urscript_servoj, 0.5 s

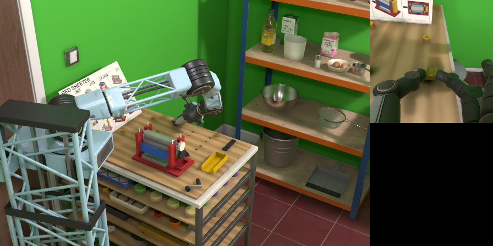R joints 56 78 42 79 14 45 -31, 801 -192 49, 32 73 -60, 93 -36 6, 18, tips 0 -22 175, 30 104 172, 0 19 177, -30 104 172. Torso joints 684. Base. Camera -1330 -820 1347, 83 23 -51, 27 -96 0
servoj([0.9857, 1.3666, 0.7302, 1.3820, 0.2392, 0.7909, -0.5429])
rq_move(225)
set_thumb([0.000, -0.022, 0.175])
set_index([0.030, 0.104, 0.172])
set_middle([0.000, 0.019, 0.177])
set_ring([-0.030, 0.104, 0.172])
set_torso([0.684])
set_base([0.000, 0.000, 0.0000])

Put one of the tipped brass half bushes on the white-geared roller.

servoj([0.9897, 1.3484, 0.7341, 1.3947, 0.2427, 0.7929, -0.5359])
rq_move(250)
set_thumb([0.000, -0.012, 0.171])
set_index([0.030, 0.095, 0.176])
set_middle([0.000, 0.004, 0.171])
set_ring([-0.030, 0.094, 0.176])
set_base([0.000, 0.000, -0.0003])
